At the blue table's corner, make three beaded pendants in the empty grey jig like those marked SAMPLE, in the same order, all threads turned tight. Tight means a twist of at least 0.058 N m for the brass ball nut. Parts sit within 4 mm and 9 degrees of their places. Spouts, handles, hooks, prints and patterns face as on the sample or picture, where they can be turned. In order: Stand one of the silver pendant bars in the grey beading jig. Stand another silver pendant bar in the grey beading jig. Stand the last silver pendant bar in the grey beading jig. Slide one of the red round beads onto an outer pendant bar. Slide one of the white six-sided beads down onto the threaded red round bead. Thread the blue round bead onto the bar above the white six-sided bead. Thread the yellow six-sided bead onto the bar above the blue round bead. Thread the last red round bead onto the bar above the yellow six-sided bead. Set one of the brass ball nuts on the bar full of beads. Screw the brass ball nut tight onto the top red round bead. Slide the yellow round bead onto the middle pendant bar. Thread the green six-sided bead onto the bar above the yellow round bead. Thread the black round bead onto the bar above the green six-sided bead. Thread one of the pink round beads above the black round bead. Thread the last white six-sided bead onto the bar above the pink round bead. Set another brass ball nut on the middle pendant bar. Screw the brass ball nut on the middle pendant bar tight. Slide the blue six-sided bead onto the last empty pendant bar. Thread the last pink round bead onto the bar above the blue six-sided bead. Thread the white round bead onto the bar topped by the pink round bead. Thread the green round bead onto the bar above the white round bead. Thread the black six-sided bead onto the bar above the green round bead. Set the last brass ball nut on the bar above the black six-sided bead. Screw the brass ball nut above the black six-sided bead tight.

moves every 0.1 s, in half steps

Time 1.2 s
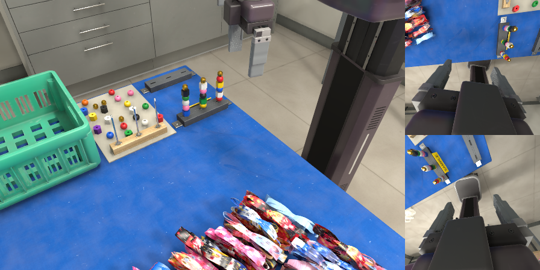C543 R508578469500600500469500595094e534458485 L521584395500600500469500595094e551464403

R503498501 L503498501
B502503503
B507512509
B514523518
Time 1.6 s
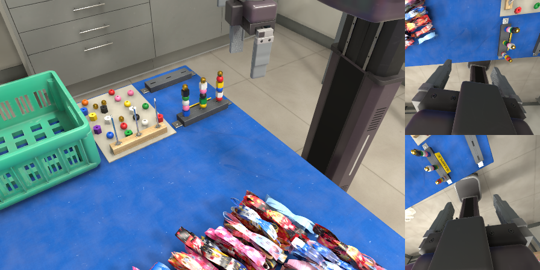C543 R508577465500600499467501595094e534458482 L522583391500600499467501594094e551464400

B521533526
B526542533
B530549538
B531552541
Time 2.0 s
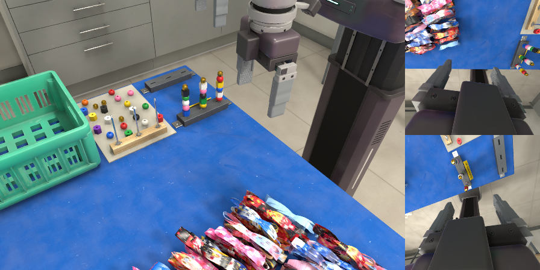C543 R503578431500600500458500591094e528458455 L525584360500600500457500590094e553464375

B531552541
B530550540
R505498505 B527545536
B523537530
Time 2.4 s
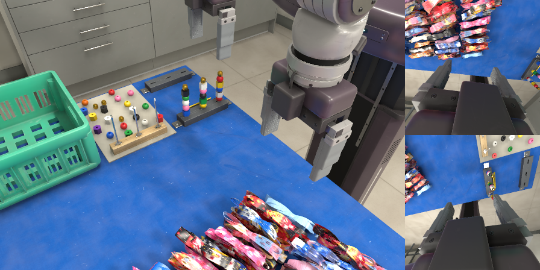C543 R503578396500600500447500585094e524458422 L533584328500600500447500585094e559463346

B517528522
B511517514
B504506505
hold
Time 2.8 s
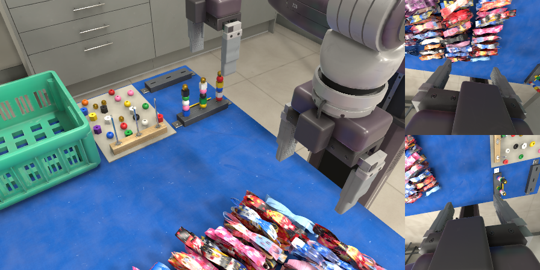C543 R504578386500600500444500583094e524458410 L536584319500600500444500583094e562463335

hold
hold
hold
hold
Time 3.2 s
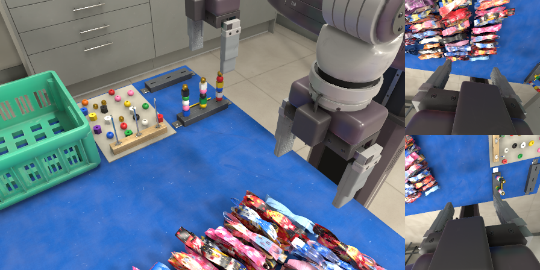C543 R503578387500600500444500583094e524458410 L536584319500600500444500583094e562464335

hold
hold
hold
hold
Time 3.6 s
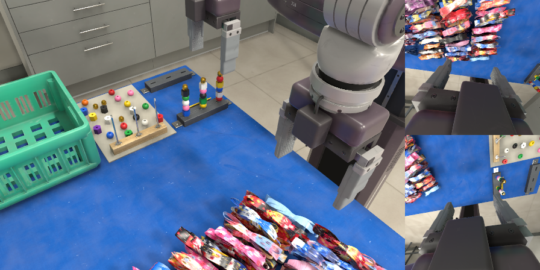C543 R503578387500600500444500583094e524458410 L536584319500600500444500583094e562464335

R483498511500500500460
R461496521500500500460
R436494533500500500460
R415492546500500500460
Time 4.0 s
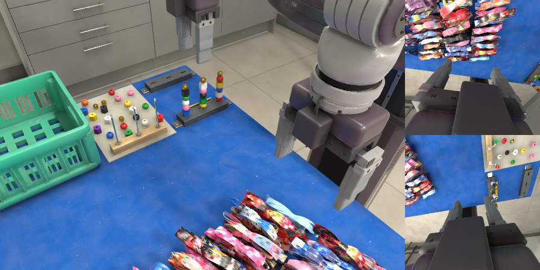C543 R493577392500600499444501583040e519458412 L536584319500600500444500583094e562464335

R404490553500500500462
R406490553
R423492544
R444492532
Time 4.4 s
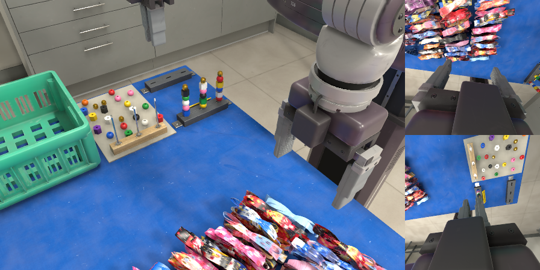C543 R474575402501600499444501583016e510460419 L536584319500600500444500583094e562464335

R471494518
hold
R500498500
hold
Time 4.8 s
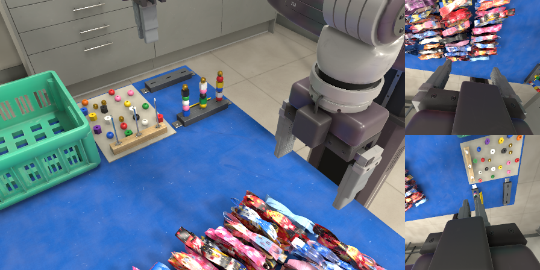C543 R471575403500600499444501583016e508461420 L536584319500600500444500583094e562464335

hold
R502506502e500506500 L502506500e500508500
R502518502e500520500 L502518500e500520500
R502530500e502532500 L502530502e500532500
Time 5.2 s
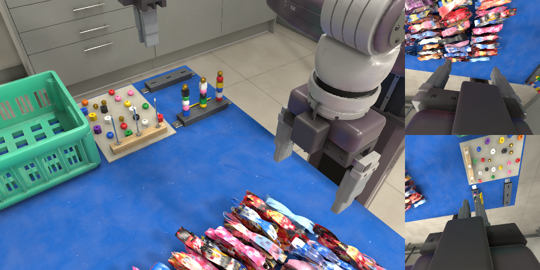C543 R471578403500600500444500583016e508463420 L536587319500600500444500583094e562466335

R502540500e498542498 L502542502e496542498
R502550500e494546496 L502552500e492550495
R502548502e496544498 L500546500e496546496
R502540502e500540500 L500538500e500540500
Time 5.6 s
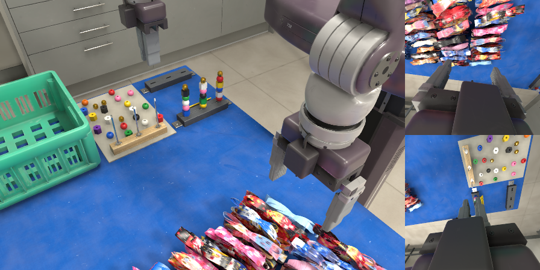C543 R471589403500600500444500583016e507473420 L536598319500600500444500583094e561476334

R502536502e502538500 L502536502e502540502
R502538500e500540500 L504540502e500542500
R502540500e500542500 L502540500e500542500
R502540500e500542500 L502538500e500542500
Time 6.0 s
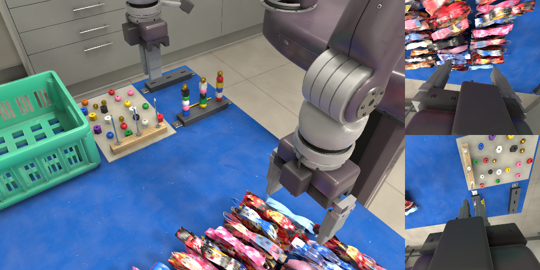C543 R471598403500600500444500583016e507482420 L536607319500600500444500583094e561485335

R502538500e500540500 L502538500e500540500
R502538502e500540500 L502538502e500540500
R502538502e500540500 L502538502e500540500
R502532502e504536502 L500532500e502536502
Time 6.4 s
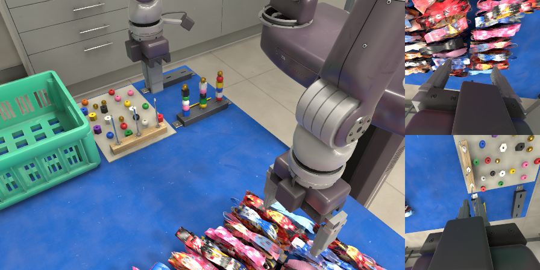C543 R471607403500600500444500583016e507491420 L536616319500600500444500583094e561494335

R502520500e508528503 L500522500e506528504
R502508500
hold
hold
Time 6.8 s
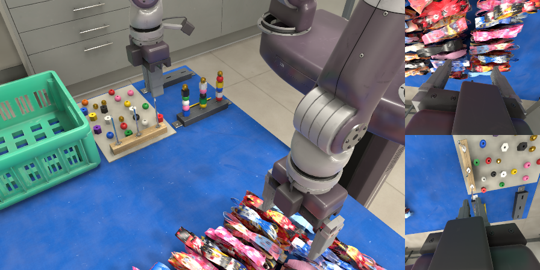C543 R471608403500600500444500583016e508495420 L536617319500600500444500583094e562497335

hold
hold
hold
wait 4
R504498502
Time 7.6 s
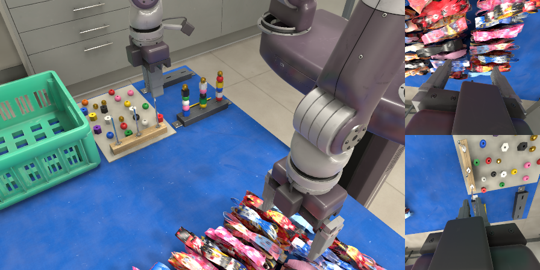C543 R471609403500600500444500583016e508495420 L536618319500600500444500583094e562497335

hold
hold
hold
R502512500
R500530500500498502500
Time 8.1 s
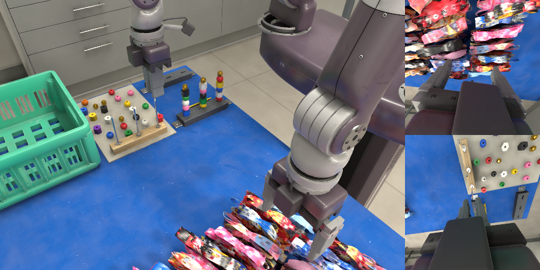C543 R472610403500600500444500583016e508495420 L536618319500600500444500583094e562497335

R500550498
R502562498
R500554500
R502538502
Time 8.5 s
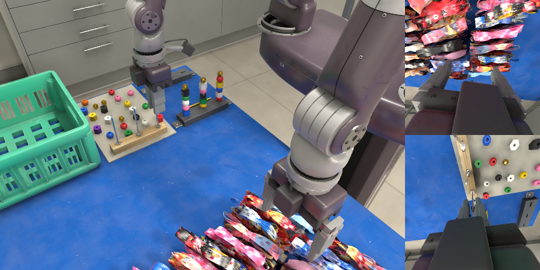C543 R471622403500600500444500583016e501503417 L536618319500600500444500583094e562497335

R502524502
R502512500
R502504500
hold
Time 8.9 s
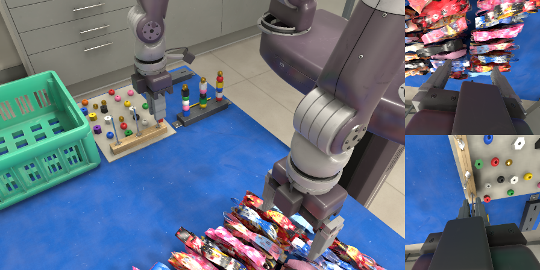C543 R471625403499600500444500583016e499505416 L536618319500600500444500583094e562497335

hold
R502498500500500500484
hold
hold
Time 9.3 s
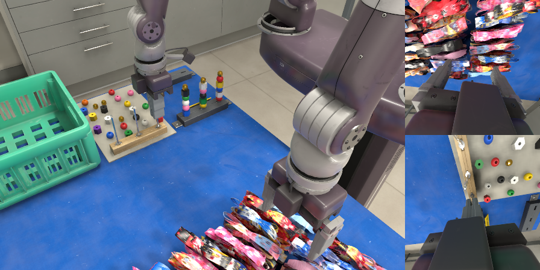C543 R471625403500600500444500583003e499505416 L536618319500600500444500583094e562497335

hold
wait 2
R502478502
R502458502
R505450510
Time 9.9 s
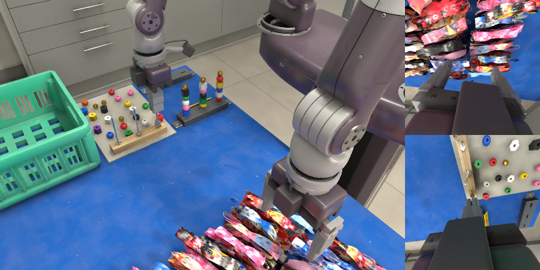C543 R471620403499600500444500583003e501502417 L536618319500600500444500583094e562497335

R508452524
R512466555
R518482587
R522492605 L502498502
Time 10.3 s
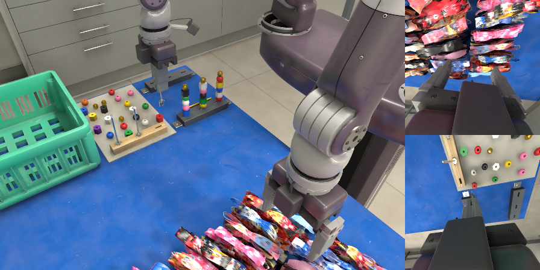C543 R474613417499600499444500583003e506496425 L536618319500600500444500583094e562497335

R524498609
R524502609
R524502609
R524504611
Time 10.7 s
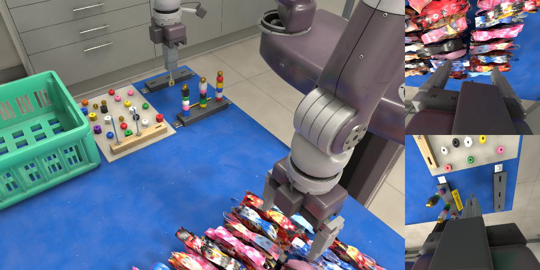C543 R478614441499600499444501583003e508493439 L536618319500600500444500583094e562497335

R524508609502498500500
R524512609
R524516605
R520518585
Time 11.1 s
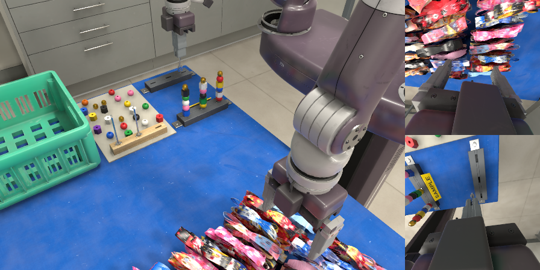C543 R483617464499600499443501582003e509495454 L536618320500600500444500583094e562497335

R514520559
R508518531
R505514510
hold
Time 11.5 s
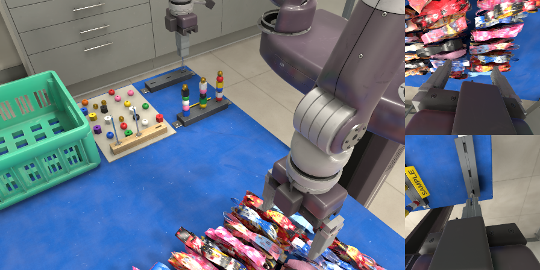C543 R484621470500600500443500582003e507498459 L536618320500600500444500583094e562497335

hold
hold
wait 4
R502500502
R500506504
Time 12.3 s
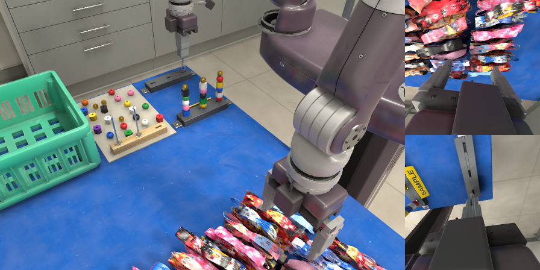C543 R484621470499600500443500582003e507499460 L536618319500600500444500583094e562497335

R500508504
R500508504
R502508502502502500500
R502510500
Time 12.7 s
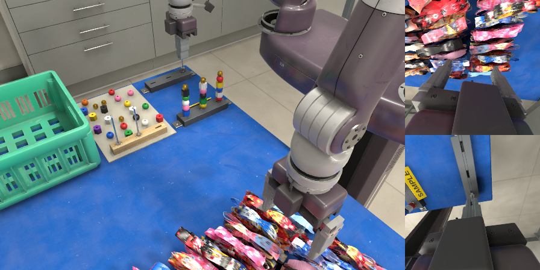C543 R484623471500600501444499583003e506500461 L536618320500600500444500583094e562497335

R502510500
R502510500
R502508500
R502508500
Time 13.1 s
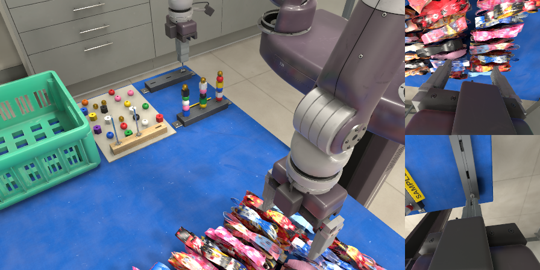C543 R484626471500600501444499583003e504502461 L536618319500600500444500583094e562497335

R502506500
R502504500
R502504500
R502506500
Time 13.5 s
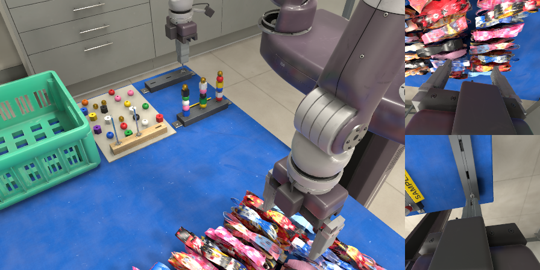C543 R484627471499600501444499583003e503503462 L536618319500600500444500583094e562497335

hold
R500500500
hold
hold
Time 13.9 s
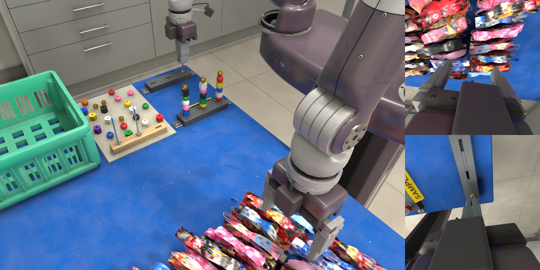C543 R484627471500600501444500583003e503503461 L536618319500600500444500583094e562497335

hold
hold
hold
R502500500500500502513
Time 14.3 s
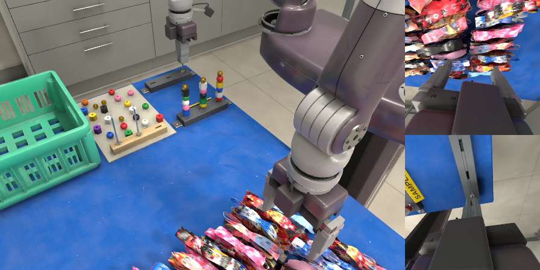C543 R484627471500600501444499583003e503503461 L536618319500600500444500583094e562497335

hold
hold
hold
R502492500
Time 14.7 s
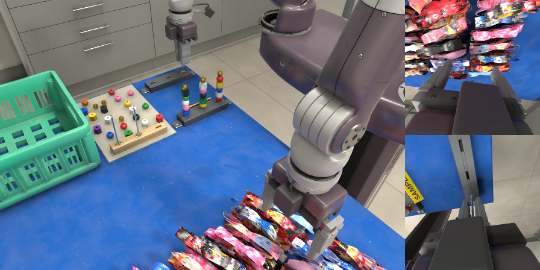C543 R484627471499600501444499583016e503503462 L536618320500600500444500583094e562497335

R502476500
R502456500
R504434500
R501424492
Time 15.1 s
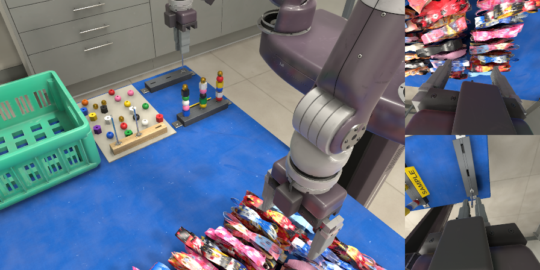C543 R484616471499600501444498583016e509496459 L536618320500600500444500583094e562497335

R494440472
R486460449
R476472423
R471478406
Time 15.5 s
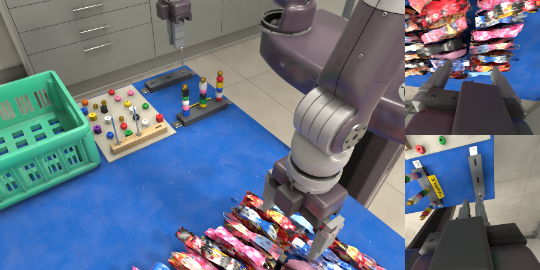C543 R480607458499600501444498583016e514490450 L536618320500600500444500583094e562497335

R471482400
R471484400
R471488400
R471490398
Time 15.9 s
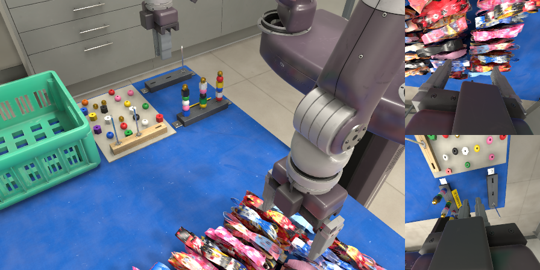C543 R473604436499600502444498583016e513489438 L536618319500600500444500583094e562497335

R471492398
R469494398
R469498398496500500500
R471502398
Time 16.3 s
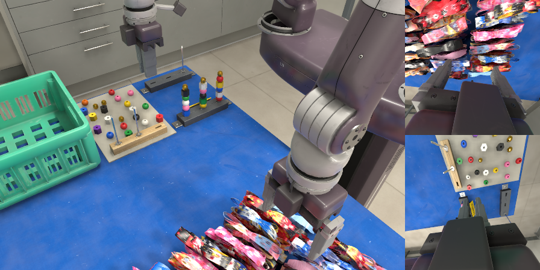C543 R466603413499600501444499583016e509492427 L536618319500600500444500583094e562497335

R471508400
R473516410
R479524433
R487526461
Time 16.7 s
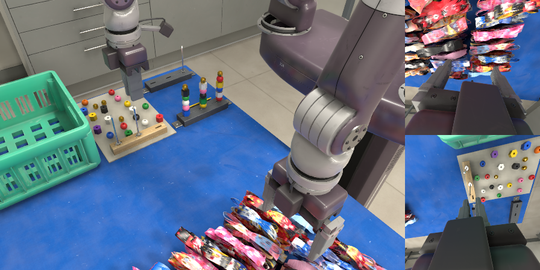C543 R460607396500600500444499583016e504498417 L536618319500600500444500583094e562497335

R497522482
R502514496
hold
hold
hold
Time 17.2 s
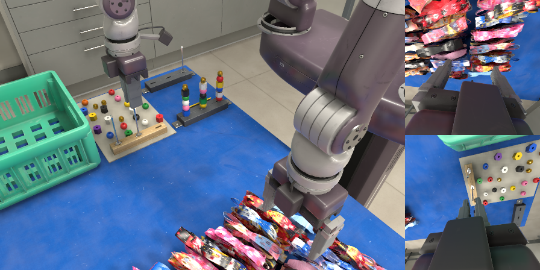C543 R460610395499600500444500583016e502501415 L536618319500600500444500583094e562497335

hold
hold
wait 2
R500512500
R500528500
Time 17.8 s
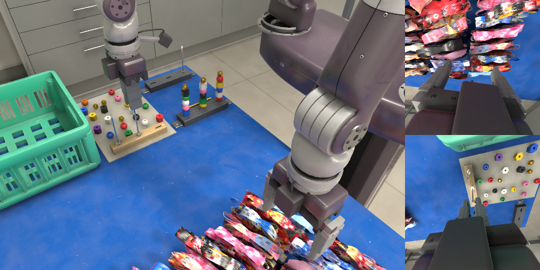C543 R460612395499600500444500583016e501501415 L536618319500600500444500583094e562497335

R500546502
R500558502
R500550502
R502534500
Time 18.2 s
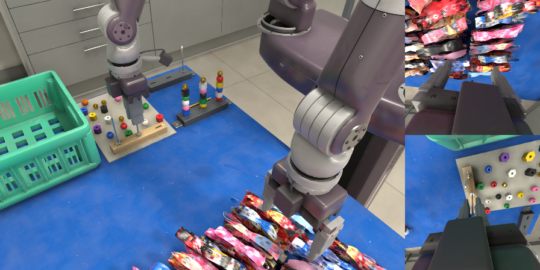C543 R459623395500600500444500583016e496508413 L536618319500600500444500583094e562497335

R504520500
R502510500
hold
hold
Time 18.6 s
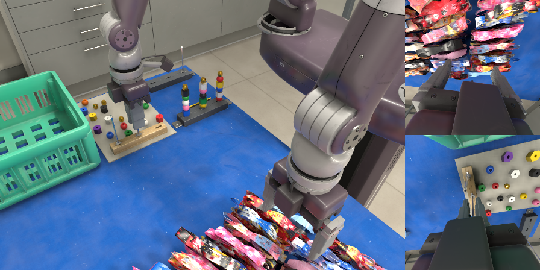C543 R459626395499600500444500583016e495511412 L536618319500600500444500583094e562497335

R502498502500500500484
R502498502
hold
hold
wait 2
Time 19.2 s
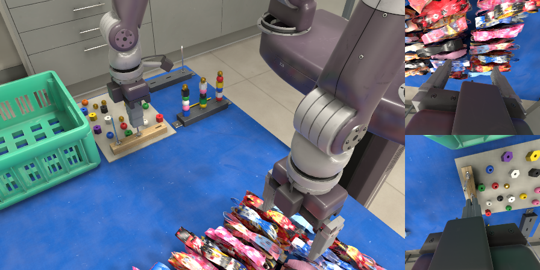C543 R459626395499600500444500583003e495511412 L536618319500600500444500583094e562497335

R502478500
R502458502
R505450510
R508452524
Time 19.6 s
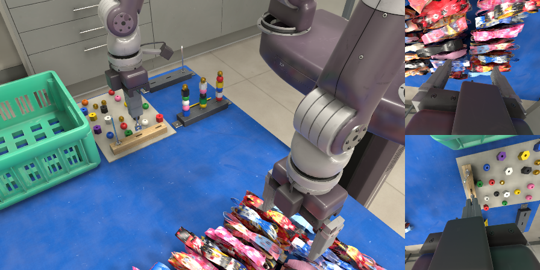C543 R460617396499600499444500583003e498506414 L536618319500600500444500583094e562497335

R512466555
R518482589
R522492605
R522496611
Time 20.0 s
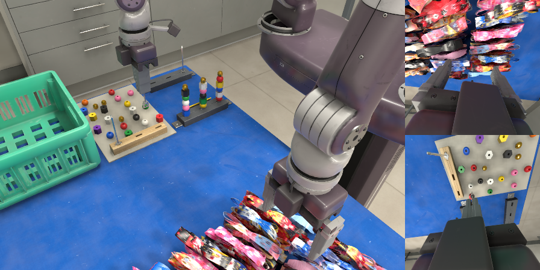C543 R463614415499600499444501583003e501499425 L536618319500600500444500583094e562497335

R522500611
R524504611
R524506611
R524508611
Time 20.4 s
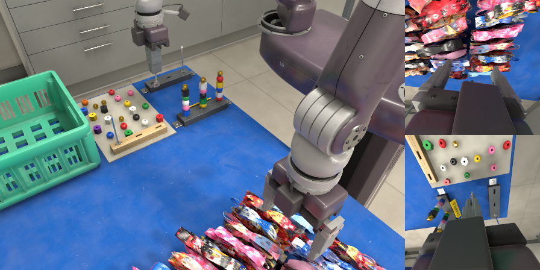C543 R468615440499600499444500583003e503497438 L536618319500600500444500583094e562497335

R524510609
R522514605
R518518585
R514520559
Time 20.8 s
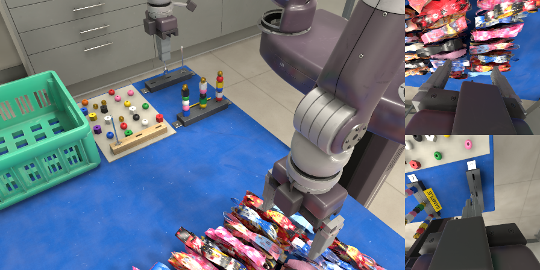C543 R472618460499600499444500583003e503499451 L536618320500600500444500583094e562497335

R508518531
R503514512
R502506502
hold
